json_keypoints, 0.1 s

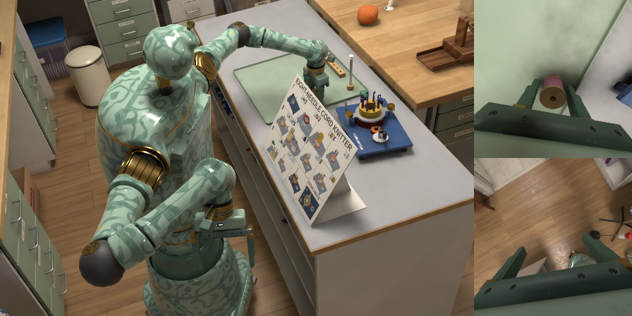R 344 -399 283, 10 -41 -91, -96 -26 1, 110. L 407 584 27, -1 0 -100, 66 -75 0, 52. Base. Camera 659 -1030 1241, -27 69 -68, 96 25 -12
{"right": {"points": [332.6, -350.3, 392.3, 407.1, -381.7, 282.4, 281.8, -416.2, 284.1]}, "left": {"points": [407.9, 584.3, 146.7, 430.9, 557.0, 26.6, 383.6, 611.3, 26.8]}, "base": [0.0, 0.0, 0.000]}

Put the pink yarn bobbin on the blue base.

{"right": {"points": [332.4, -350.6, 392.2, 407.0, -382.0, 282.3, 281.6, -416.4, 284.0]}, "left": {"points": [407.5, 585.2, 137.3, 430.4, 558.1, 17.2, 383.1, 612.4, 17.5]}}
